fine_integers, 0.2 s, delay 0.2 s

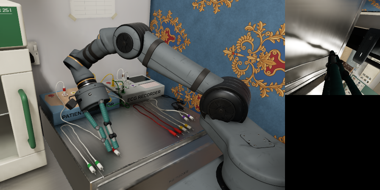R 435 112 21, -69 -6 -72, -30 -89 35, 13. Camera -55 392 451, 72 -56 -41, -60 -80 5
43450,11195,2065,26558,-6116,-10389,1263

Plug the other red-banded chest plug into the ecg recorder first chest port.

46600,9348,6702,27623,-7462,-7298,0
